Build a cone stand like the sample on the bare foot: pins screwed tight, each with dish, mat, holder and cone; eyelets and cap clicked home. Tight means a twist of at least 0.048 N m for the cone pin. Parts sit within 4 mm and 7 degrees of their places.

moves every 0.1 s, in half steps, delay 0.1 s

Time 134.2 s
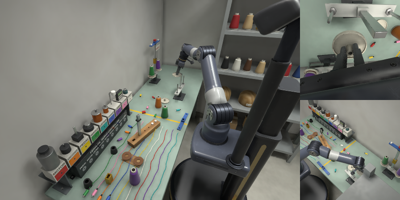C534 R555655578473596503486499401017e582583495

R516508498
hold
hold
hold
hold
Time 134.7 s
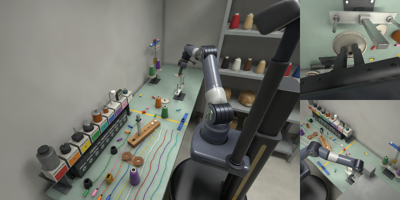C534 R558657578473596503486499401017e584582495

hold
R497498497
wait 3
R527498507
R552498517
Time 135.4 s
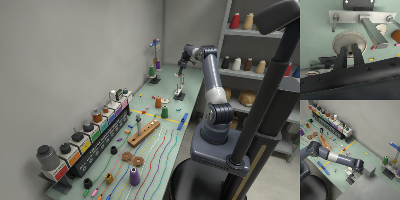C534 R558657578473596503487499401017e584582495

R552498517500500500500
R535500510
R523500507
R514500503
